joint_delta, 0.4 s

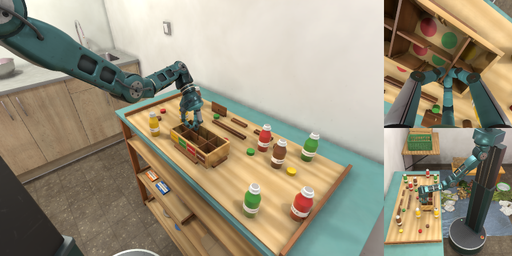R joints 22 40 51 -43 -102 -79, 501 -259 76, -6 -6 -100, 62 78 -8, 5, tips 0 -15 153, 8 4 153, -8 5 152. Torso joints 837. Base. Camera -220 -421 577, 80 19 -57, 20 -98 -4

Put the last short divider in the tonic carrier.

R493489563482487436519t500494499i510506499m492505500 B500500500
